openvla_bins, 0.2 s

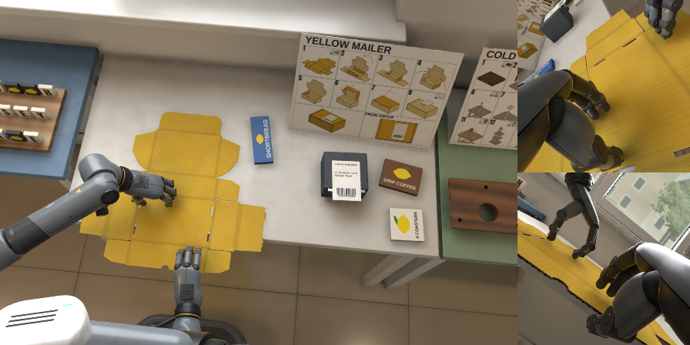R -192 239 1292, -1 -34 94, 1 -94 -34, 35, tips 17 21 123, 26 72 125, 6 72 124, -15 73 121. L -286 80 1338, -1 37 93, -100 6 -4, 50, tips 17 -14 124, 27 -80 125, 6 -81 124, -16 -80 121. Base. Camera 1298, 1 -37 -93

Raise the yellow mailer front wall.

128 127 126 128 128 128 94 128 128 128 128 128 128 128 128 128 128 128 128 128 132 136 128 128 129 133 128 128 128 128 128 128 128 128 128 128 128 128 128 128 128
